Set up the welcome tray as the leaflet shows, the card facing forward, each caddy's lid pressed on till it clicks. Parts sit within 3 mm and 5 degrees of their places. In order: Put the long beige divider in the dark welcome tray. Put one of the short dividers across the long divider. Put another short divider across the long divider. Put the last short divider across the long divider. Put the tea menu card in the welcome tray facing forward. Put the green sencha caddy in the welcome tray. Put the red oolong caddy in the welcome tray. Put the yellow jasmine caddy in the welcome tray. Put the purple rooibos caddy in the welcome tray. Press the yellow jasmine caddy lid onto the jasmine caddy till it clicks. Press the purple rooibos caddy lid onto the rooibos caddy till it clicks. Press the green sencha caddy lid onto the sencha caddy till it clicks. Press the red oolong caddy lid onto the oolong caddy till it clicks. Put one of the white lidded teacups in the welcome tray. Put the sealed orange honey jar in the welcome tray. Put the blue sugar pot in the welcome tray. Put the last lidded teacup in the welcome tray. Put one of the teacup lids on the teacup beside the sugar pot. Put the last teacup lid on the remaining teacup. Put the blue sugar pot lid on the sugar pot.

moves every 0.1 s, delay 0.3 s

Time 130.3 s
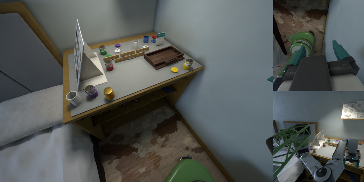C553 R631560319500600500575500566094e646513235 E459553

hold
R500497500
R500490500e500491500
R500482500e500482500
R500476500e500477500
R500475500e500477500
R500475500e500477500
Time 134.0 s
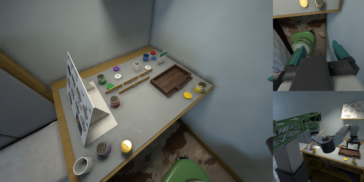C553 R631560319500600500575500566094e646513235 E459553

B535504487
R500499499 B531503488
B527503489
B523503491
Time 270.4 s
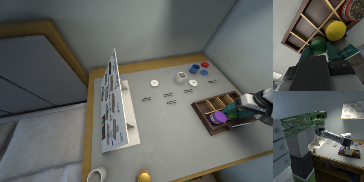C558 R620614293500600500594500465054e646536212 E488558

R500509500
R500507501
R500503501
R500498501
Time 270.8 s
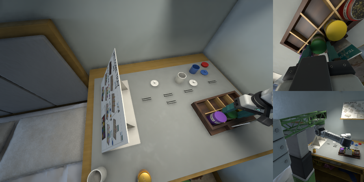C558 R620615293500600500594500465054e646537212 E488558

R501495500
R501494500
R500496500
hold
hold
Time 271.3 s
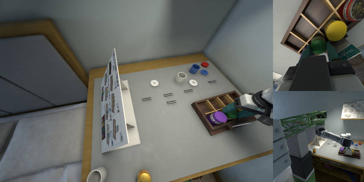C558 R620614293500600500594500465053e646537212 E488558

hold
R500501499
R499503499
R499503500
R500503500500500500510
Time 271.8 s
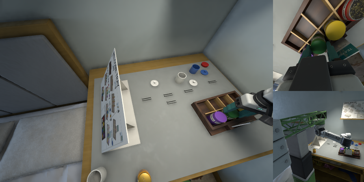C558 R620613293500600500594500465053e646536212 E488558

R500502500500500500508
hold
R500500500
hold
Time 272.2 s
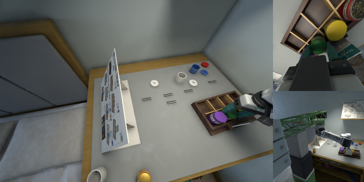C558 R620614292500600500594500465053e646537212 E488558

hold
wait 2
R497486504e502487504
R493474510500500500510
R484476524
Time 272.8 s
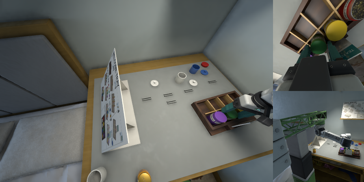C558 R620614292500600500594500465061e646538212 E488558

R474485538
R469493546
R469497547e493502558
R469499546
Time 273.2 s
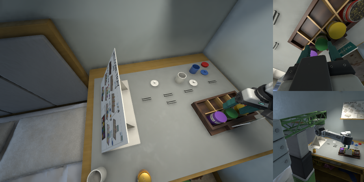C558 R617607298500600500594500465061e647533218 E488558

R468498546
R468498546
R468499547e479502552
R469499547e475499552
